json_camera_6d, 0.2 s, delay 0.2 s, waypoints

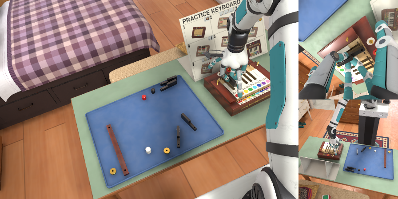R 339 -92 947, 14 64 75, 90 -40 17, 9, tips 0 -13 147, 98 -32 141, 7 10 147, -7 10 148, -98 -32 141. Base. Camera 826, -13 -63 -77
{"arm": {"position": [0.339, -0.092, 0.947], "rotation": [-0.415, -0.650, 0.636, 0.898, -0.404, 0.173], "gripper": 0.009, "thumb": [0.000, -0.013, 0.147], "index": [0.098, -0.032, 0.141], "middle": [0.007, 0.010, 0.147], "ring": [-0.007, 0.010, 0.148], "little": [-0.098, -0.032, 0.141]}, "base": [0.000, 0.000, 0.000]}

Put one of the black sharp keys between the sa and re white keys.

{"arm": {"position": [0.339, -0.089, 0.952], "rotation": [-0.407, -0.615, 0.675, 0.899, -0.402, 0.176], "gripper": 0.000, "thumb": [0.000, -0.007, 0.144], "index": [0.097, -0.032, 0.140], "middle": [0.006, 0.007, 0.145], "ring": [-0.004, 0.004, 0.145], "little": [-0.098, -0.032, 0.141]}, "base": [0.000, 0.000, 0.001]}
